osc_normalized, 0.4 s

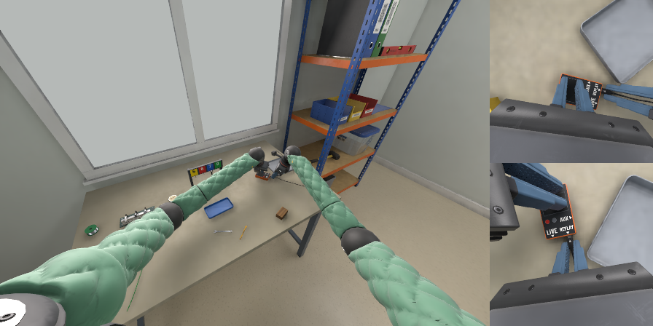R 965 5 778, 9 40 -91, 98 -21 0, 10. L 979 91 793, 47 -9 -88, -18 -98 0, 16. Camera 147 18 1479, 78 16 -60, 20 -98 0

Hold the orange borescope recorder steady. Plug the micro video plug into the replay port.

[0.014, 0.047, -0.006, 0.000, 0.000, 0.000, 1.00, 0.002, -0.003, 0.000, 0.000, 0.000, 0.000, 0.71]
